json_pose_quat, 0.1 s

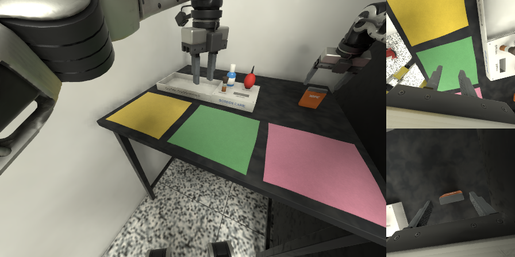R 578 -546 904, 26 -16 -95, -53 -85 0, 88. L 516 -73 967, 0 0 -100, 47 -88 0, 40. Base. Head -5 42. Camera 123 -7 1121, 74 -7 -67, -9 -100 0
{"right": {"position": [0.578, -0.546, 0.904], "rotation": [0.042, 0.949, -0.273, 0.150], "gripper": 0.088}, "left": {"position": [0.516, -0.073, 0.967], "rotation": [0.001, 0.971, 0.241, 0.001], "gripper": 0.040}, "base": [0.000, 0.000, 0.000], "head": [-0.088, 0.735]}

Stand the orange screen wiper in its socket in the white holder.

{"right": {"position": [0.583, -0.551, 0.882], "rotation": [0.046, 0.951, -0.266, 0.151]}, "left": {"position": [0.516, -0.072, 0.967]}}
